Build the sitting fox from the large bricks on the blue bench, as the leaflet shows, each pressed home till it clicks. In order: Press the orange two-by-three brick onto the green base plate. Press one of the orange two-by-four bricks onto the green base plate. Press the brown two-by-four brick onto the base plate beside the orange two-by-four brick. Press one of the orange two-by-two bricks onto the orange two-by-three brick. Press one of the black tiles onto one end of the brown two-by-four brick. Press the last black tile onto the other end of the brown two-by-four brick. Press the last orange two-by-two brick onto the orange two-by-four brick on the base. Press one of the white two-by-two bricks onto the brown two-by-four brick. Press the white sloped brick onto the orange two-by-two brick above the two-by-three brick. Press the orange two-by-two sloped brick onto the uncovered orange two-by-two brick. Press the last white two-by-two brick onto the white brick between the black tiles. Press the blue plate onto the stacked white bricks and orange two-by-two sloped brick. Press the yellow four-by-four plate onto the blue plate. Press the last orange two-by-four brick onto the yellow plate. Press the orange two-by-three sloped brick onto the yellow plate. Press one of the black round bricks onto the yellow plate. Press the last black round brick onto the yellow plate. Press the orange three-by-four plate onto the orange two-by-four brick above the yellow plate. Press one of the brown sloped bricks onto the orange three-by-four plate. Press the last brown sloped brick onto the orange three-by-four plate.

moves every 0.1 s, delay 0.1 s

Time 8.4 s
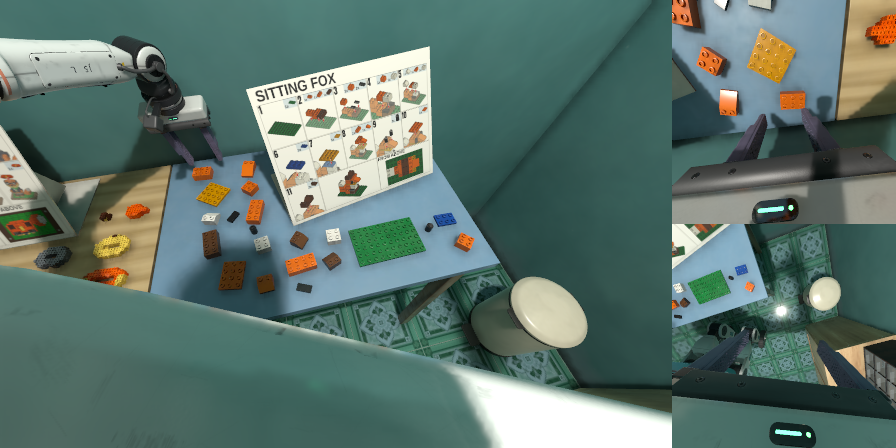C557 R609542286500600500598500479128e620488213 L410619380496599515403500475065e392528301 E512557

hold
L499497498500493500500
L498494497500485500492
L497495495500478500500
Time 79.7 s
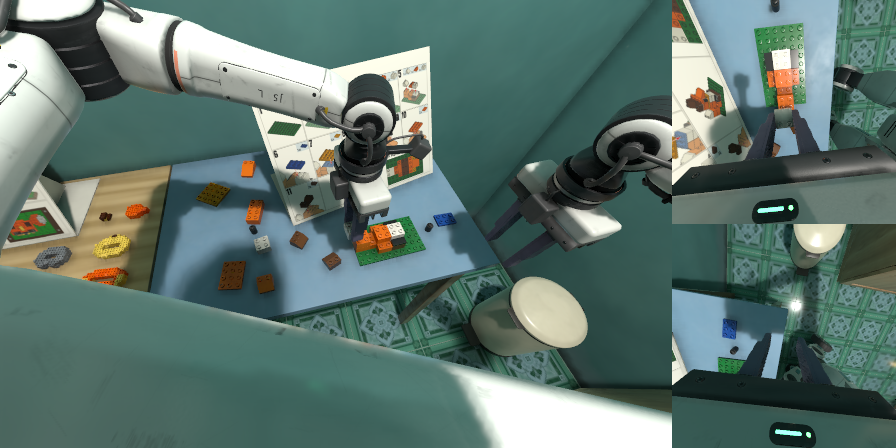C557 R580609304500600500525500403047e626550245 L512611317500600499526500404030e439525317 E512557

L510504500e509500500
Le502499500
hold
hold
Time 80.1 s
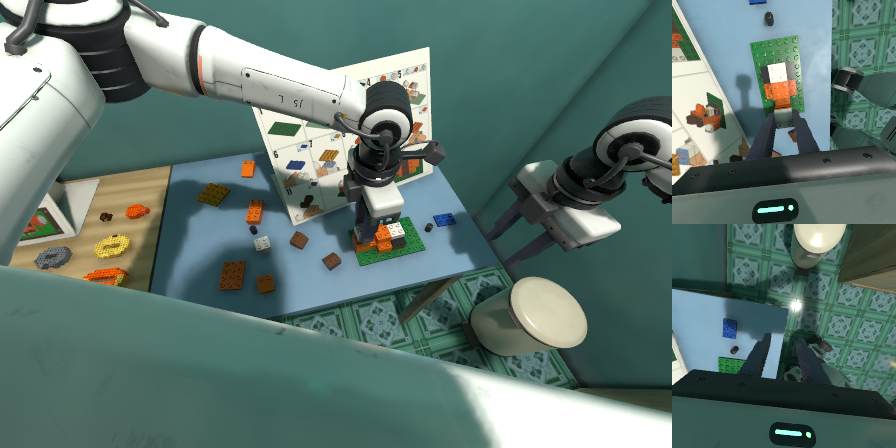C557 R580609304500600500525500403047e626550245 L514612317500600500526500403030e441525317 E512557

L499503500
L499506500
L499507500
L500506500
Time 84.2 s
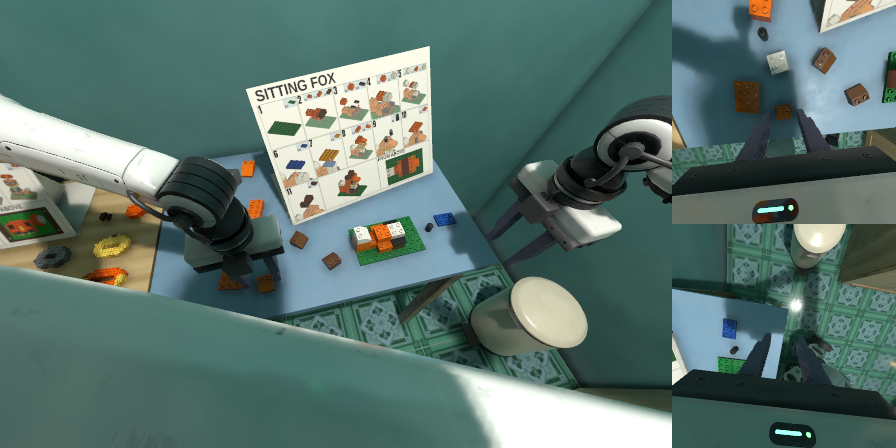C557 R580609304500600500525500403047e626550245 L462620294500600500596499526048e392528301 E512557

Le502497501
hold
hold
L500508500
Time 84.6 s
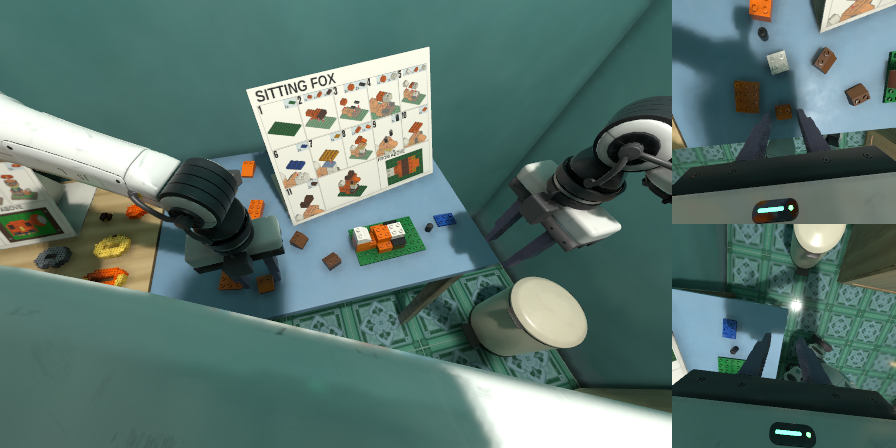C557 R580609304500600500525500403047e626550245 L462620293500600500597500526048e392527301 E512557

L500515499
L500516499
L500513499500500500460
L500508500500500500460
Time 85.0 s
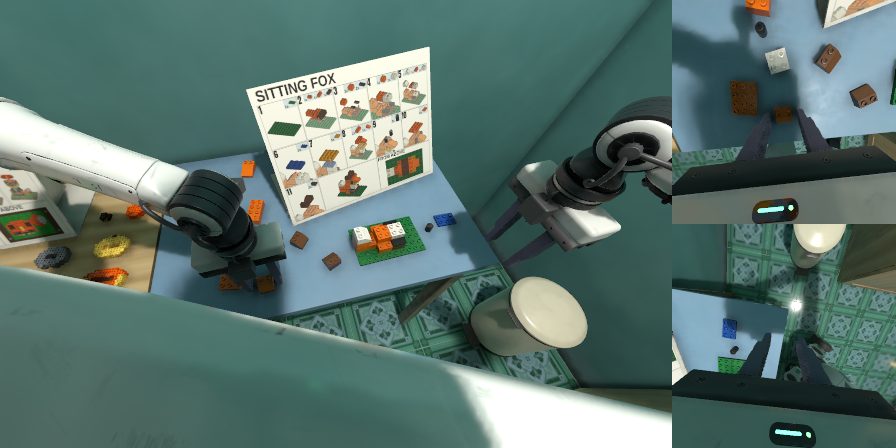C557 R580609304500600500525500403047e626550245 L462625293500600500597500526048e393531302 E512557

L500503501500500500460
hold
hold
L500500500500500500469
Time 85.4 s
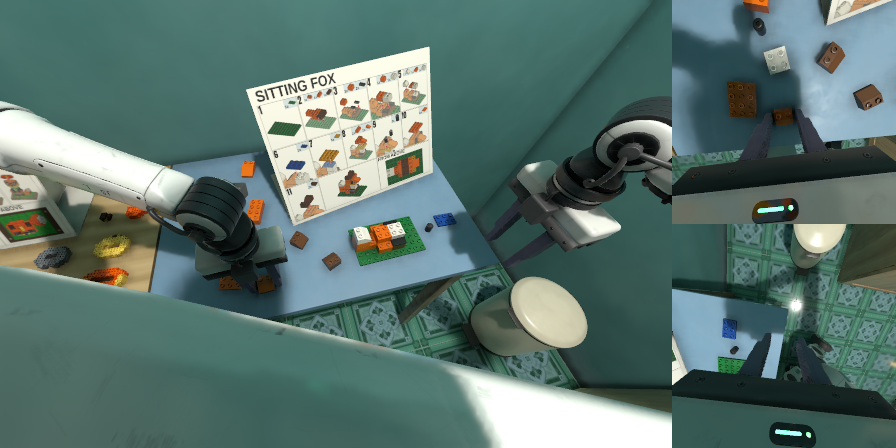C557 R580609304500600500525500403047e626550245 L462627293500600500597500526031e393532302 E512557

hold
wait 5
L507489502500505500500
L515478506500511500500e512484508
L527473512500520500500e524479514
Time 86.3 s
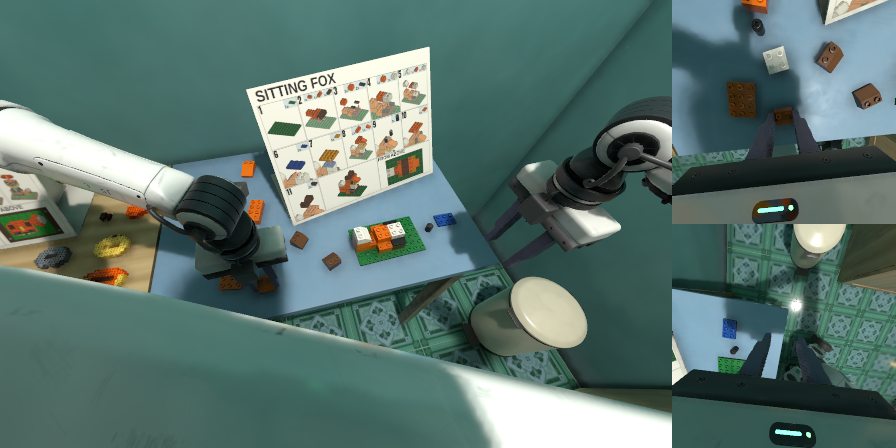C557 R580609304500600500525500403047e626550245 L465622294500600500598500518030e396528304 E512557

L538472517500529500500e535480518
L545474519500533500500e543482519
L548476520500533500500
L549478521500534500500
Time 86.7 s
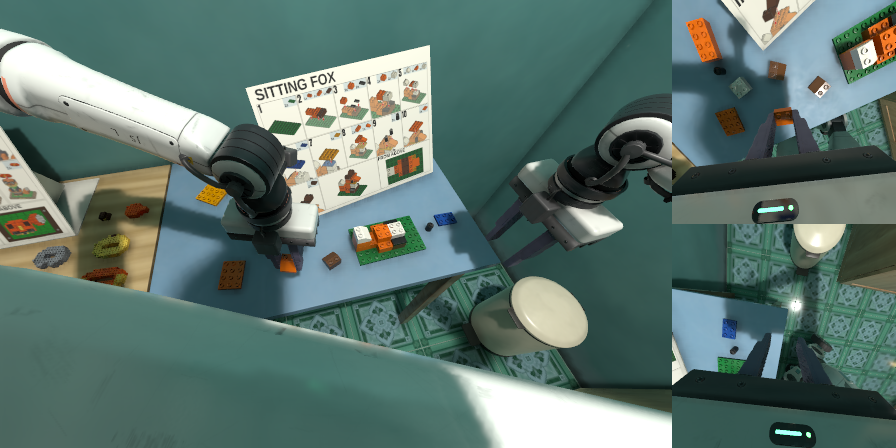C557 R580609304500600500525500403047e626550245 L481612301499600500597501478030e414520312 E512557

L550479521500534499500
L551481522500534499500
L550485522500534499500
L549493521500532499500
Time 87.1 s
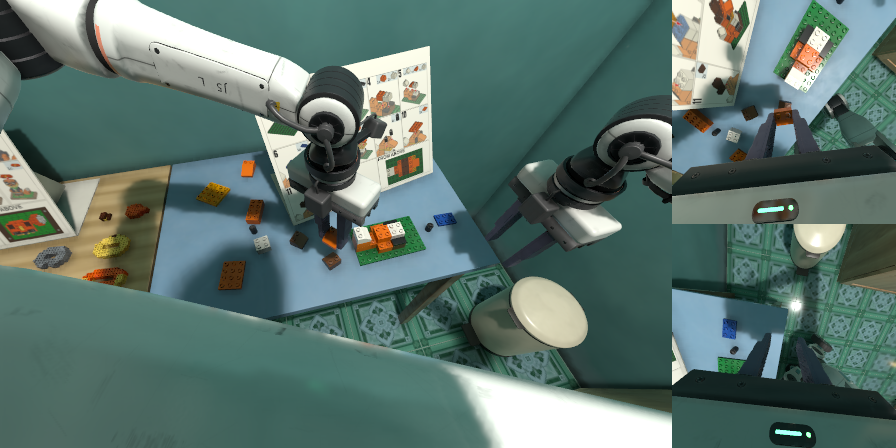C557 R580609304500600500525500403047e626550245 L504603311499600500574500432030e433519316 E512557

L546501520501530499500
L538512516501528499500
L529521513501524499500
L517524508501516499500
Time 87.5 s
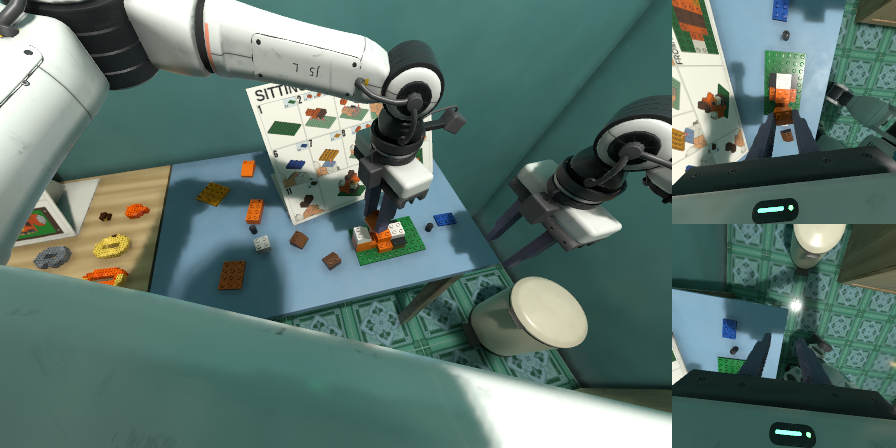C557 R580609304500600500525500403047e626550245 L522605318499600499537499407030e450524316 E512557

L507521505501509500500
L501512502
hold
L499501500
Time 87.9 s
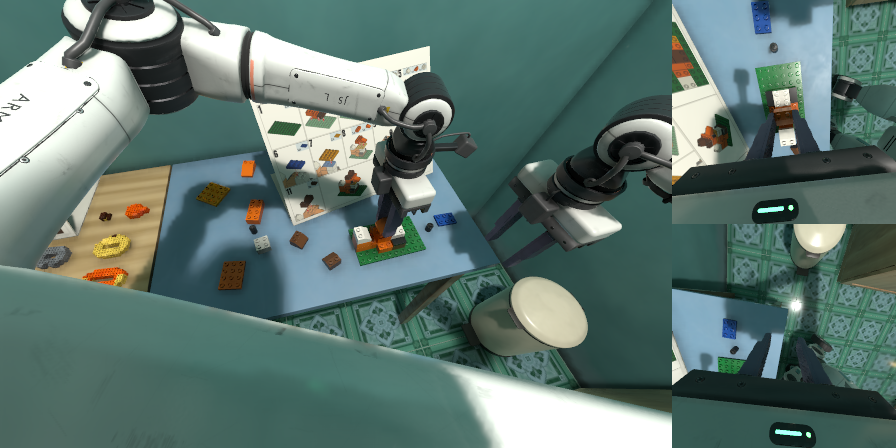C557 R580609304500600500525500403047e626550245 L525612320500600500526500403030e453528316 E512557

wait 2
L500500500
L500501500
L500504500
L500507500
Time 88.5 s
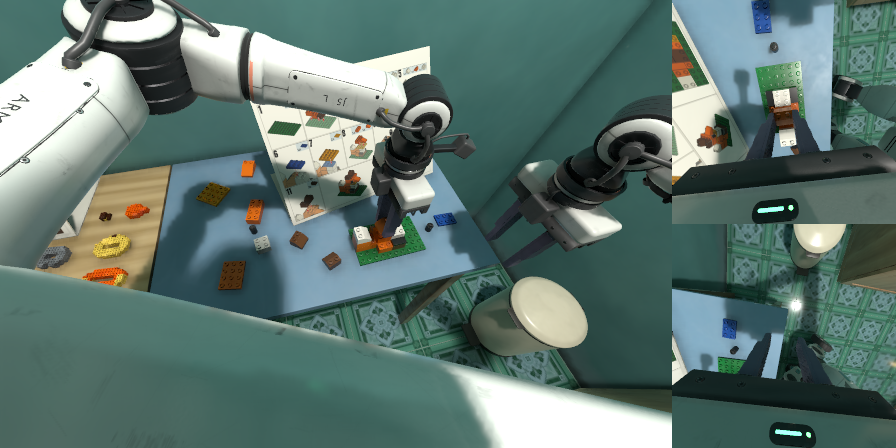C557 R580609304500600500525500403047e626550245 L525612320500600500526500403030e453528316 E512557

L500508500
L500507499
L500506499
L500509500
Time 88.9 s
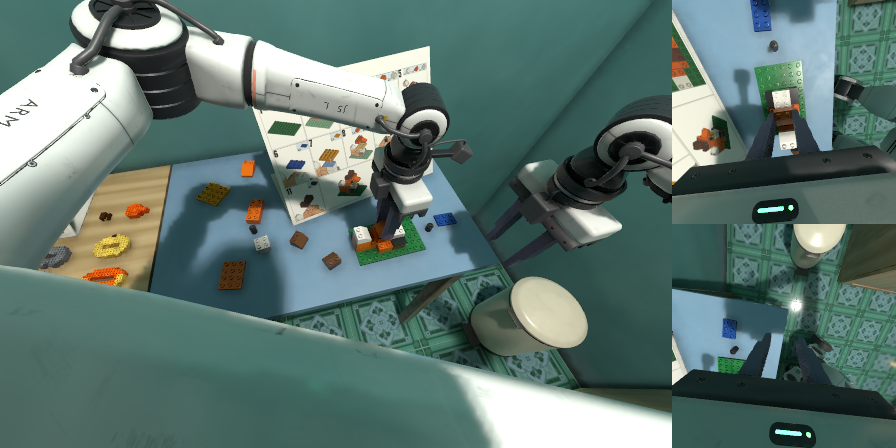C557 R580609304500600500525500403047e626550246 L525614320499600500526500403030e453529316 E512557

L500512500
L500513500500500499500
hold
hold
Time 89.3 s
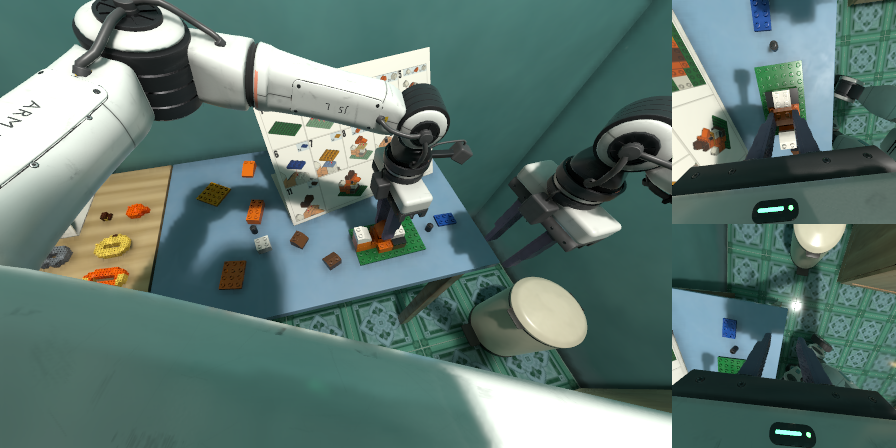C557 R580609304500600500525500403047e626550246 L526615321500600500526500404030e453530317 E512557

L500505499
L500498500
L500494500
L500493500
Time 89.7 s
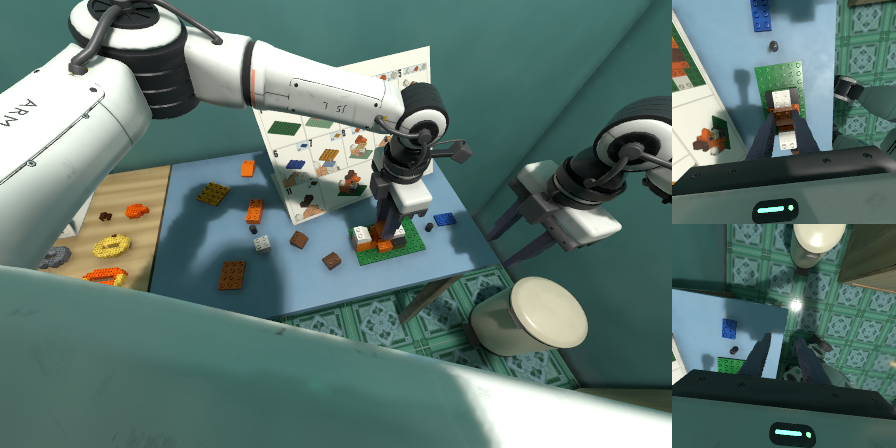C557 R580609304500600500525500403047e626550245 L525614320500600500526500403030e452529316 E512557

L500496499
L500499500
hold
hold
L500502500
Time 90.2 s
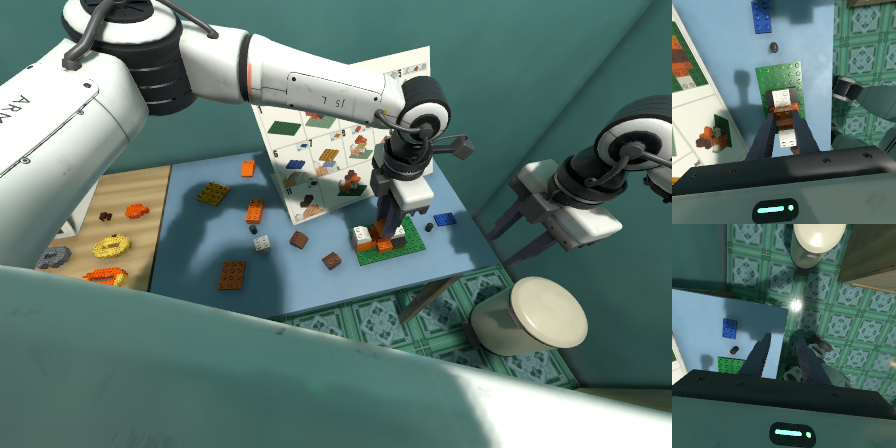C557 R580609304500600500525500403047e626550245 L525612320500600500526500403030e452528316 E512557

L499504500
L500506500
L500507500
L500507500
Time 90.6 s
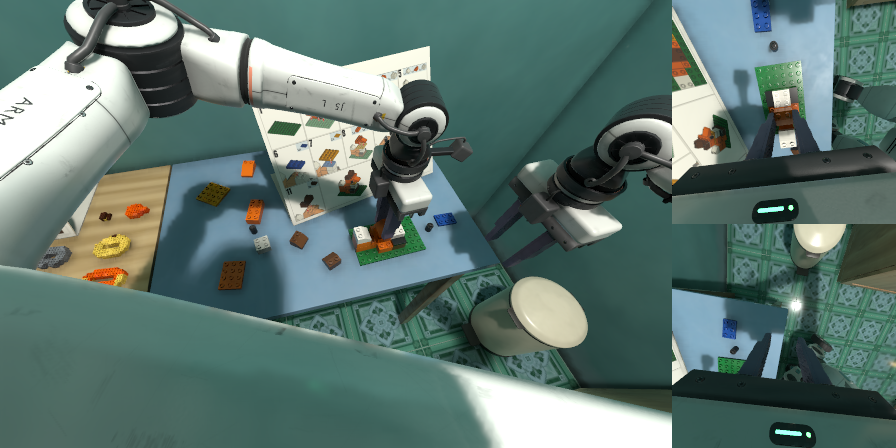C557 R580609304500600500525500403047e626550245 L525614320500600500526500403030e452529316 E512557

L500507500
L500511500
L500512500
L500511500
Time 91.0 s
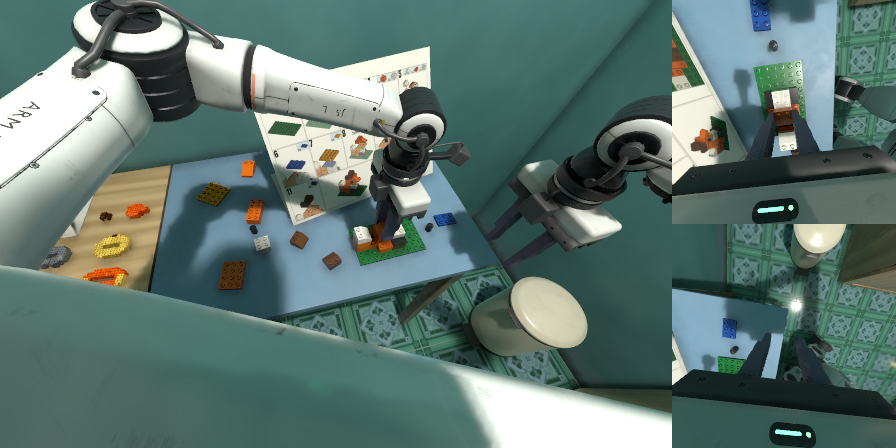C557 R580609304500600500525500403047e626550246 L525616320500600500526500403030e453530316 E512557

hold
hold
L500505500
L500501500500500500510
L500499500500500500508
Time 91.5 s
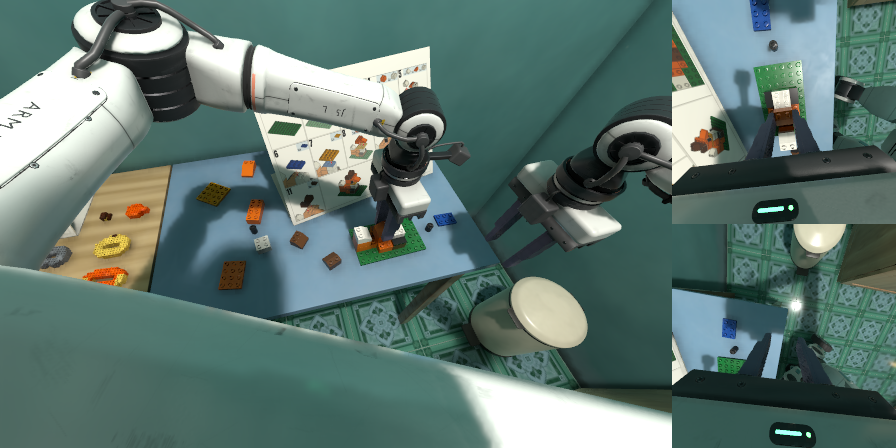C557 R580609304500600500525500403047e626550245 L525615320500600500526500403030e452530316 E512557

L500498500
hold
hold
hold
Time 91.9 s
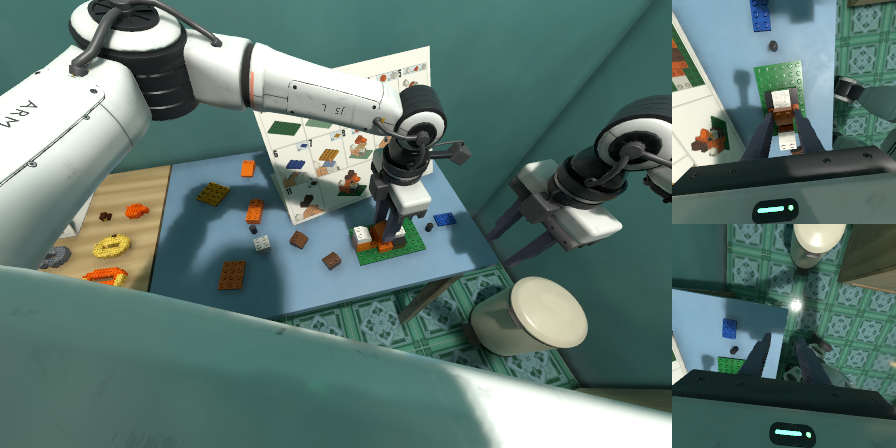C557 R580609304500600500525500403047e626550245 L525615320500600500526500403038e452530316 E512557

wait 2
L500489500e500492500
Re500501500 L498479500e497485501
L488479500
L475486498500499501505
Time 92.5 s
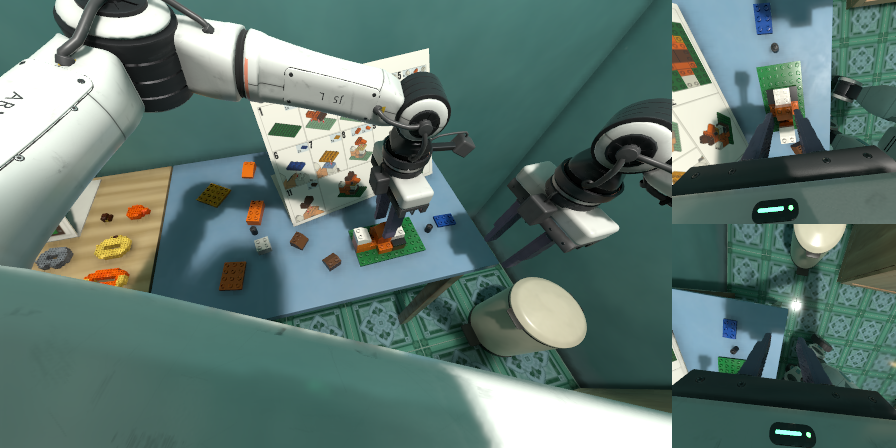C557 R580609304500600500525500403047e626551245 L521608320500600500526500404038e449525316 E512557

L461493498500498500500
L449502497499497500509
L443508497499497500500
L442510497500497501500
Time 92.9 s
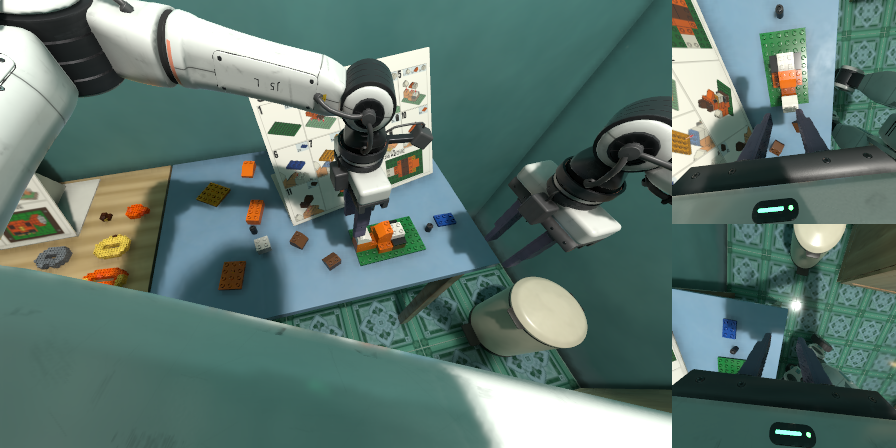C557 R580609304500600500525500403047e626550245 L502608319501600500530500405047e429524316 E512557

L442511497500497501500
L442511497499497501500e449502484
L443512497499497501500e450503480
L445512497500497501500e451504476
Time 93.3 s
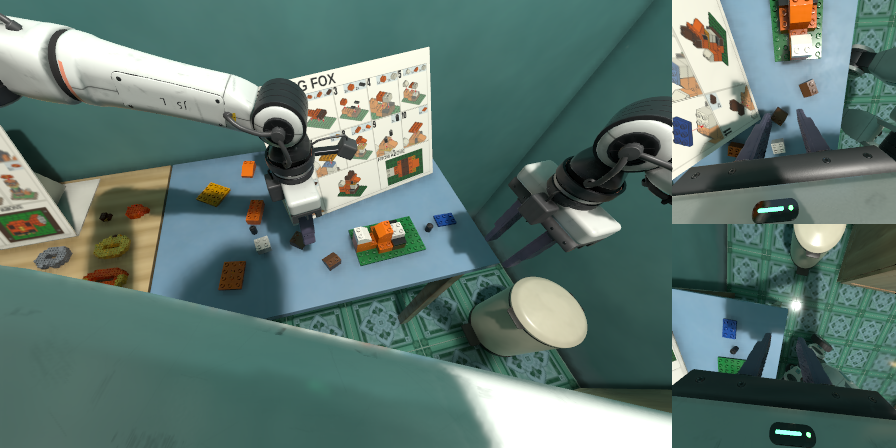C557 R580609304500600500525500403047e626550245 L477613318501600500534500406047e405525309 E512557

L451512497500497501500e459505476
L460511498499498501500
L472511498499498501500
L482511499
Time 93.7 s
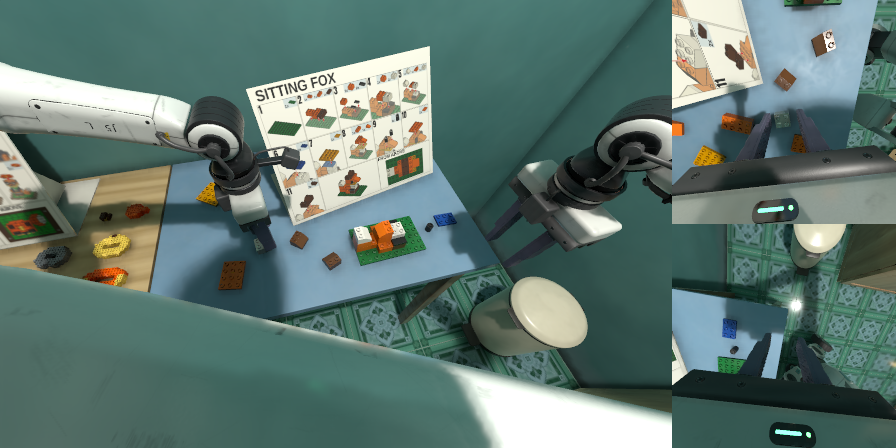C557 R580609304500600500525500403047e626550245 L459618317500600500538500407047e390527299 E512557

L491507499
hold
hold
hold
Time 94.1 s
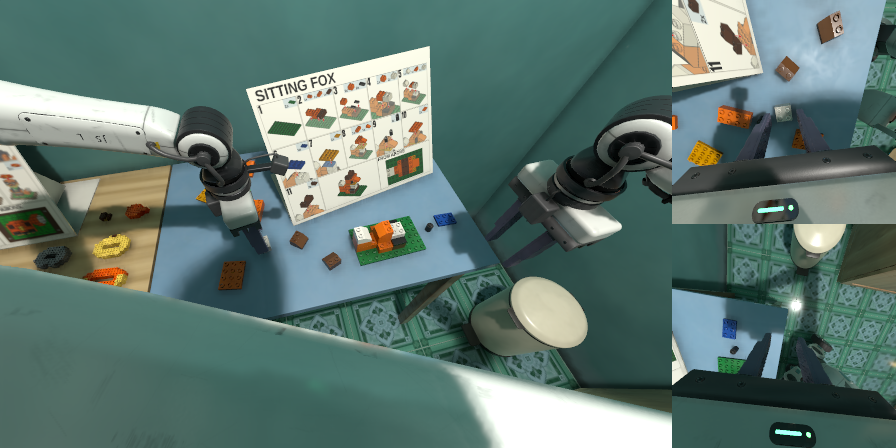C557 R580609304500600500525500403047e626550245 L457620316500600500538500408047e388528298 E512557

L500507501
L500513501
L500515499
L500512499500500500460
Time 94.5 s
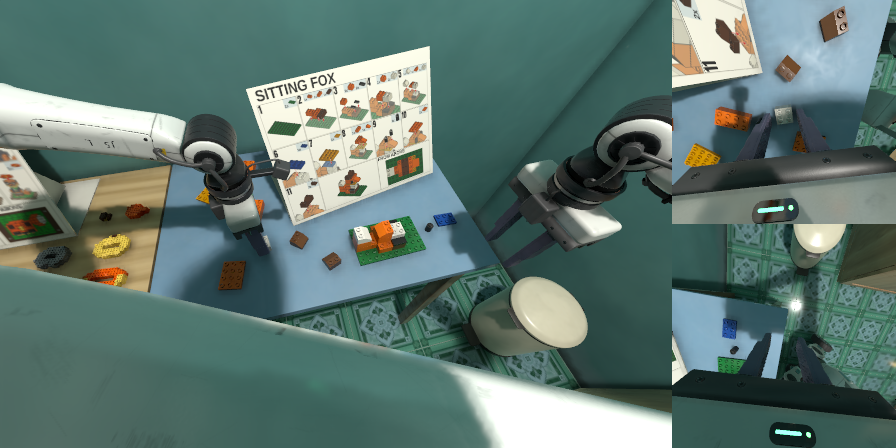C557 R580609304500600500525500403047e626550245 L457625316500600500538500407047e389530299 E512557

L500507500500500500460
L500503501501500500460
L500501500501500500460
L500500500500500499490
